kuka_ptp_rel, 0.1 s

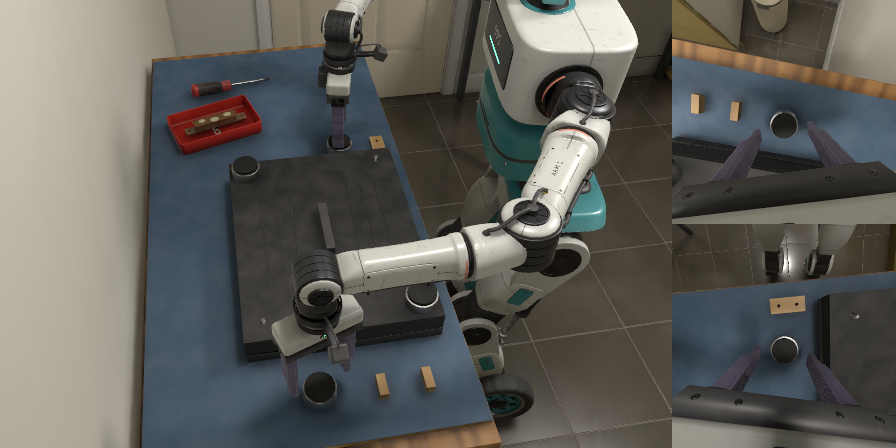R joints 85 20 -83 94 -94 95 -101, 450 -49 73, 0 0 -100, 9 100 0, 84. L joints 96 64 -99 56 -86 88 109, 497 576 73, 0 0 -100, 88 47 0, 84. Torso joints 363. Base. Camera 487 1108 1020, -2 -67 -74, -100 2 1

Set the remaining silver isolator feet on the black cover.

R: PTP_REL {A1 -1.04, A2 -0.09, A3 -0.73, A4 -0.20, A5 -1.04, A6 -1.01, A7 -0.12}
L: PTP_REL {A1 -1.53, A2 -0.07, A3 -0.05, A4 -0.32, A5 0.30, A6 -1.50, A7 -0.27}
